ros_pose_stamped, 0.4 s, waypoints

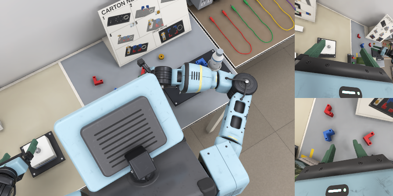R 557 -128 92, 41 38 -82, 62 -78 -5, 56. L 376 360 288, 73 -25 -64, -1 -93 36, 110. Base. Camera 2 38 1331, 35 -14 -93, -36 -93 0
right_pose: {position: {x: 0.5575, y: -0.1279, z: 0.0921}, orientation: {x: -0.904, y: -0.309, z: -0.271, w: 0.120}}
right_gripper: {position: 0.0562}
left_pose: {position: {x: 0.3765, y: 0.3602, z: 0.2880}, orientation: {x: 0.903, y: 0.068, z: 0.389, w: 0.168}}
left_gripper: {position: 0.1100}
base: {forward: 0.0000, left: 0.0000, turn_left: 0.000}

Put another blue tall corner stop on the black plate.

right_pose: {position: {x: 0.5546, y: -0.0502, z: 0.0782}, orientation: {x: -0.856, y: -0.351, z: -0.350, w: 0.147}}
left_pose: {position: {x: 0.3766, y: 0.3602, z: 0.2880}, orientation: {x: 0.903, y: 0.068, z: 0.389, w: 0.168}}
